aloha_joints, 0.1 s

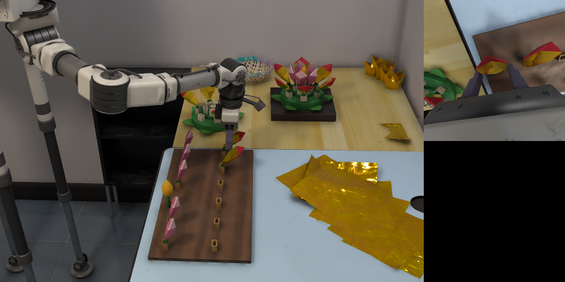R joints 43 87 -97 91 89 -85 42, 777 26 67, -5 -1 -100, 11 -99 0, 55. Torso joints 609. Base. Camera 999 -1337 942, -17 83 -54, 98 18 -3
[0.747, 1.516, -1.698, 1.594, 1.547, -1.484, 0.737, 0.50, 0.609, 0.000, 0.000, 0.000]

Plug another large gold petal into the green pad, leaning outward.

[0.747, 1.513, -1.699, 1.593, 1.546, -1.483, 0.735, 0.49, 0.609, 0.000, 0.000, 0.000]
